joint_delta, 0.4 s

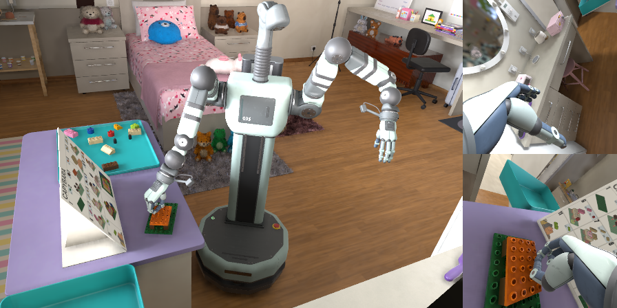R joints 127 -5 -10 105 11 7 37, 549 -307 823, 0 0 -100, 80 -60 1, 0, tips 14 34 90, 17 42 91, 6 38 53, -8 36 47. L joints 154 3 -86 121 -71 -20 -37, 324 460 1041, 0 0 -100, -100 0 0, 81, tips 13 10 103, 18 -89 104, 3 -90 105, -11 -90 102. Torso joints 662. Base. Camera 1480 18 1688, -84 -7 -53, -12 99 6

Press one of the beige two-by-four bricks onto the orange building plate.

R511500499504498494497500t501504498i500496498m500500500r500500500 L500501500501500500499500 B500500500
